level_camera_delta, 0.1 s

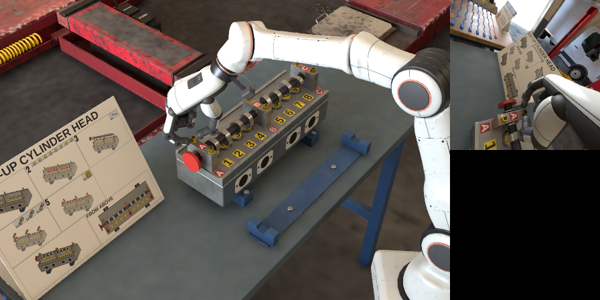R -79 993 1091, 0 100 0, -99 0 -13, 6, tips 17 45 154, 34 82 157, 9 63 99, -14 59 88, -31 58 79. Base. Camera 1178, 0 68 73, 100 0 0

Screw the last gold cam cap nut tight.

R500500500500500500494t496506500i504494499m500500500r500500500l500500500 B500500500
